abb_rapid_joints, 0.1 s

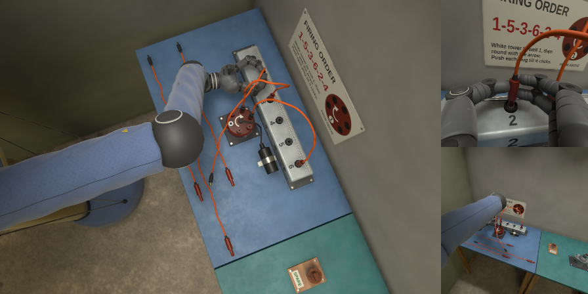R joints 84 11 -137 78 -39 -83 -96, 1022 -142 109, 95 -31 -8, -31 -95 6, 11, tips 0 -19 158, 15 16 159, -15 15 160. Torso joints 901. Base. Camera 651 -466 1121, 9 15 -98, 88 -48 0
MoveAbsJ [84.1,10.7,-136.8,78.3,-39.2,-83.1,-96.0], vmax, fine, tool0;
g_MoveTo 11.4;
Set_thumb [0.0,-18.5,157.8];
Set_index [15.2,16.0,158.8];
Set_middle [-15.2,14.6,159.9];
Set_torso [901.2];
Set_base [0.0,0.0,0.0];

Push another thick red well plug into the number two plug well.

MoveAbsJ [84.1,10.7,-136.8,78.4,-39.2,-83.1,-96.0], vmax, fine, tool0;
g_MoveTo 0.0;
Set_thumb [0.0,0.7,146.5];
Set_index [15.2,-0.9,147.9];
Set_middle [-15.2,-2.1,151.1];
